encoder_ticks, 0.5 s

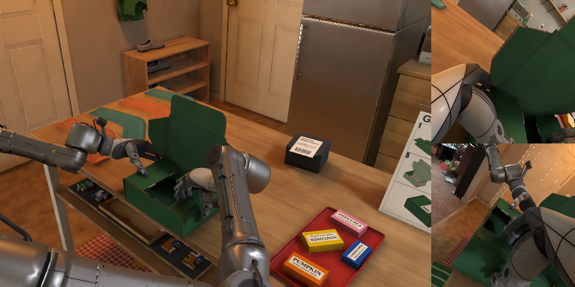R joints 45 43 -40 96 99 -64 -48, 628 -98 58, 0 26 -97, 0 97 26, 59, tips 13 14 134, 25 87 135, 6 91 135, -11 84 132. L joints 39 51 -64 100 15 -11 135, 679 86 79, 6 -95 -32, -97 -14 21, 101, tips 9 6 133, 25 -111 135, 6 -111 135, -12 -112 131. Torso joints 736. Base. Camera 65 -634 700, 67 55 -50, 65 -76 3
2565,2535,1590,3137,3174,1319,1502,59,13,14,134,25,87,135,6,91,135,-11,84,132,2495,2632,1318,3187,2224,1919,3581,101,9,6,133,25,-111,135,6,-111,135,-12,-112,131,736,0,0,2048

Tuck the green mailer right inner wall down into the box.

2595,2533,1534,3144,3096,1300,1558,43,13,23,133,25,79,135,6,85,135,-11,81,132,2492,2628,1321,3183,2221,1919,3579,98,9,4,133,25,-111,135,6,-111,135,-12,-111,131,736,0,0,2048
